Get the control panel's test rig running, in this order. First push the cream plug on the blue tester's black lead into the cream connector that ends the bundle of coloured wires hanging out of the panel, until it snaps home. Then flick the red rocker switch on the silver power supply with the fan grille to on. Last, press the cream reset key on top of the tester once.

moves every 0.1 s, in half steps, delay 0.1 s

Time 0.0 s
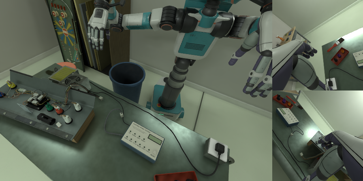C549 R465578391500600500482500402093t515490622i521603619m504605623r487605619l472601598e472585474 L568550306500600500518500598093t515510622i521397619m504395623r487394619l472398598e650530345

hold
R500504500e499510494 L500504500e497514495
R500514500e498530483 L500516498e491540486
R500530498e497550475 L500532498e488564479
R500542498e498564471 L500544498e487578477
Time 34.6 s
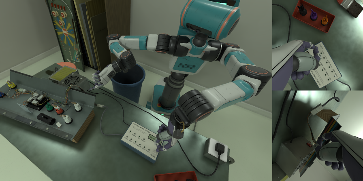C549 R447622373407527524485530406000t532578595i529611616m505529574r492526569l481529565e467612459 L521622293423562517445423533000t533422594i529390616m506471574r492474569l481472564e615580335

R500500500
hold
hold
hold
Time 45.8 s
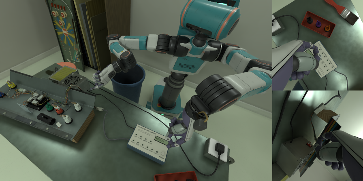C549 R447622373407527524485530406000t532578595i529610616m505529574r492526569l481529565e467612459 L528607292423562517445423533000t533422594i529390616m506471574r492474569l481472564e619572335

done
